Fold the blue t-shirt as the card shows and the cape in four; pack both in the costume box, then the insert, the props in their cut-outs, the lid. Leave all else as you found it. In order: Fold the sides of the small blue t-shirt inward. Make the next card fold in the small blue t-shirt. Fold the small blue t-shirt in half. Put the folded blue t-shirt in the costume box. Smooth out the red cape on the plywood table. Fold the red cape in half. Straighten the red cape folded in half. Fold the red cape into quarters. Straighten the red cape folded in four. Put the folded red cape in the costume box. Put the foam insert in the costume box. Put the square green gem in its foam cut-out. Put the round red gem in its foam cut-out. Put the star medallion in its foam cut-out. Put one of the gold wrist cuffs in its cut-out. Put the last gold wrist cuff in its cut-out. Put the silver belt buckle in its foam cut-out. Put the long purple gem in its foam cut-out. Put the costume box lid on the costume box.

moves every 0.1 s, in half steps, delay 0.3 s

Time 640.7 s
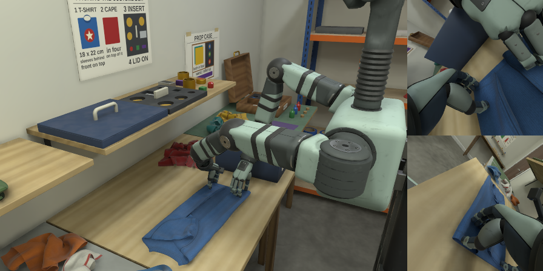C523 R537673509500600500438500422037t512515604i517564606m503564606r489565602e568560526 L509673522500600500459500409037t512485604i518436605m503436605r489436602e522588446

hold
R502502498 L501500496
R502504498 L502504498
R500504498 L502506498
R500504498 L501506496
R502506498 L501506496
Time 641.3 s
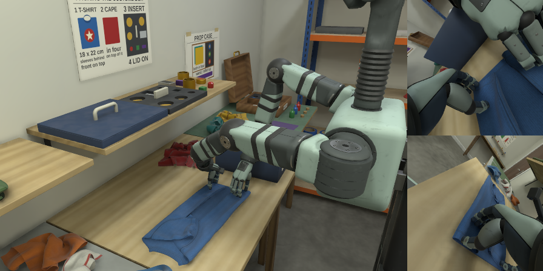C523 R537674509500600500437500422037t512515604i517564606m503564606r489565602e568561526 L509673522500600500459500409037t512485604i518436605m503436605r490436602e522589446

R502506498 L501506496
R502506498 Lm501499500
L503504495
Rm500501500
L501506496
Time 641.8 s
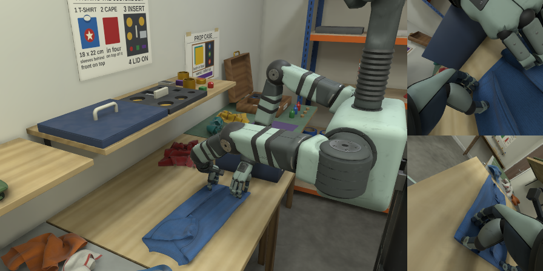C523 R537675509500600500437500422037t512514604i517564606m503564605r489565602e567562527 L509674522500600500459500409037t512485604i518436605m503436605r489436602e522590446

hold
L503506495t501500500
Rt501500501
Rm501501500
Li500501501m500498500
Rt501501500
Rt501503499i500498499m500499500r500498500 Lt500498500m500501500r500502500
Rt501506499i500497499r500495500 Lt500497500i500502500m500500501r500504500
Rt501512498i500494499m500498500r500494500 Lt501490499i500506499m500503500r500506500
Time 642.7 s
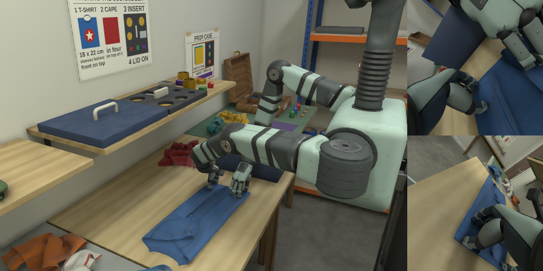C523 R537675509500600501437500422037t512514605i517564605m504564605r489565602e567562527 L509675522500600501459501409037t512486604i518436606m504436605r489436602e522591446

Rt501517496i500491499m500496499 Lt501484497i500510498m500504499
Rt501516496i500491499m500496499 Lt501483496i500511498m500505499r500504500
Rt501512497i500493499m500495499r500497500 Lt501486496i500510498m500505499r500503500
R502504500i500495499m500496500r500497500 Lt501492498m500504500r500504500
Rt500502500r500496500 Lt500498500r500504500
